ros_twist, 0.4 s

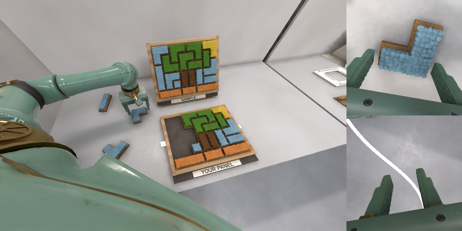R 247 -469 143, 1 0 -100, 96 -29 1, 36. L 405 348 24, -1 0 -100, -71 71 0, 86. Base. Head 26 54. Camera 152 32 485, 52 25 -81, 43 -90 0

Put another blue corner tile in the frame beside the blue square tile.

right_twist: {linear: {x: 0.000, y: 0.000, z: 0.000}, angular: {x: 0.00, y: 0.00, z: 0.00}}
right_gripper: {position: 0.036}
left_twist: {linear: {x: 0.001, y: 0.000, z: 0.009}, angular: {x: 0.00, y: -0.01, z: 0.00}}
left_gripper: {position: 0.059}
cmd_vel: {linear: {x: 0.000, y: 0.000}, angular: {z: 0.000}}
head: {pan: 0.00, tilt: 0.00}
